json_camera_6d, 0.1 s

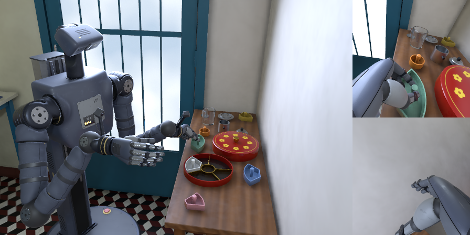R -64 87 949, 96 1 29, 28 17 -94, 96, tips 15 -12 123, 21 106 124, 4 106 125, -13 107 122, -28 104 102. L 105 104 1519, 75 56 36, 12 42 -90, 3, tips 15 -33 124, 16 -58 125, 6 -44 70, -10 -40 62, -21 -40 56. Camera 786, 1 -90 -43
{"right": {"position": [-0.064, 0.087, 0.949], "rotation": [0.058, -0.985, -0.162, 0.283, 0.172, -0.944], "gripper": 0.096, "thumb": [0.015, -0.012, 0.123], "index": [0.021, 0.106, 0.124], "middle": [0.004, 0.106, 0.125], "ring": [-0.013, 0.107, 0.122], "little": [-0.028, 0.104, 0.102]}, "left": {"position": [0.105, 0.104, 1.519], "rotation": [0.656, -0.713, -0.249, 0.120, 0.424, -0.898], "gripper": 0.003, "thumb": [0.015, -0.033, 0.124], "index": [0.016, -0.058, 0.125], "middle": [0.006, -0.044, 0.070], "ring": [-0.010, -0.040, 0.062], "little": [-0.021, -0.040, 0.056]}}

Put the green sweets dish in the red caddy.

{"right": {"position": [-0.064, 0.086, 0.949], "rotation": [0.059, -0.985, -0.162, 0.283, 0.172, -0.944], "gripper": 0.096, "thumb": [0.015, -0.012, 0.123], "index": [0.021, 0.106, 0.124], "middle": [0.004, 0.106, 0.125], "ring": [-0.013, 0.107, 0.122], "little": [-0.028, 0.104, 0.102]}, "left": {"position": [0.105, 0.095, 1.516], "rotation": [0.656, -0.713, -0.249, 0.120, 0.424, -0.898], "gripper": 0.000, "thumb": [0.016, -0.044, 0.121], "index": [0.018, -0.048, 0.121], "middle": [0.006, -0.044, 0.067], "ring": [-0.010, -0.040, 0.060], "little": [-0.021, -0.040, 0.055]}}
